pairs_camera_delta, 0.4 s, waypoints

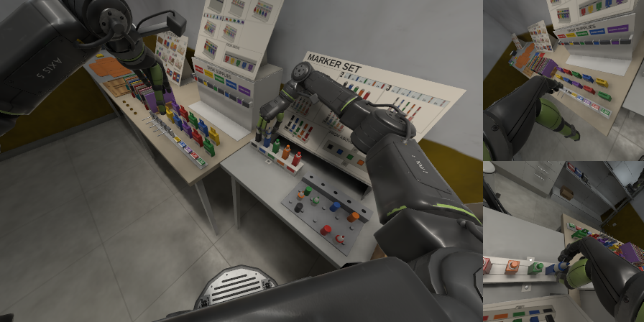R 111 -115 643, -1 65 76, -94 25 -23, 21, tips 15 29 124, 23 65 125, 6 65 125, -10 40 66, -22 39 59. L -211 -171 443, 0 66 75, 22 74 -64, 96, tips 15 12 123, 21 -106 124, 4 -106 125, -13 -107 122, -28 -104 102. Base. Camera 522, 0 -66 -76

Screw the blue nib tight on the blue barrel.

R: position x=-1 y=-1 z=-2 rotation rx=+0.4 ry=-5.5 rz=-7.1 grip=-11 thumb thumb_x=+0 thumb_y=+4 thumb_z=+0 index index_x=+0 index_y=-7 index_z=+0 middle middle_x=+0 middle_y=-9 middle_z=+0 little little_x=+0 little_y=+0 little_z=+0 | L: position x=+0 y=+1 z=-1 rotation rx=+0.1 ry=+0.0 rz=+0.0 | base forward=+0 left=+0 turn_left=+0.0
